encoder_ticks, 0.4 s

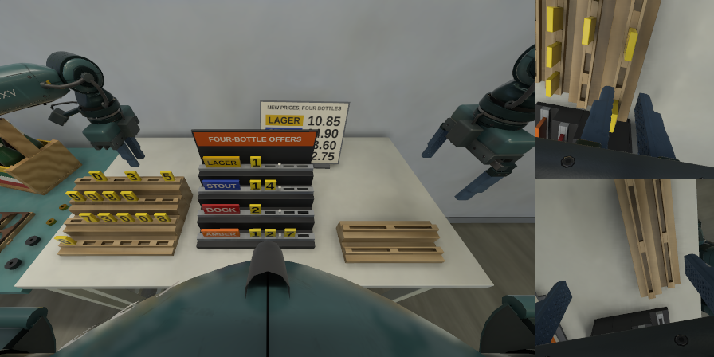R joints 116 77 -105 113 -82 97 -55, 387 -372 245, 1 -1 -100, -100 0 -1, 110. L joints 104 60 -105 92 -83 86 -59, 485 348 193, 1 -1 -100, 100 0 1, 22. Torso joints 425. Base. Head 0 48. Camera 108 0 531, 67 0 -74, 0 -100 0
3367,2925,848,3331,1120,3150,1425,110,3229,2731,855,3100,1102,3030,1379,22,425,0,0,2048,2048,2593

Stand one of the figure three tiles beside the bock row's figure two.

3366,2925,847,3332,1119,3149,1425,110,3216,2770,819,3069,1089,2992,1308,22,426,0,0,2048,2048,2593
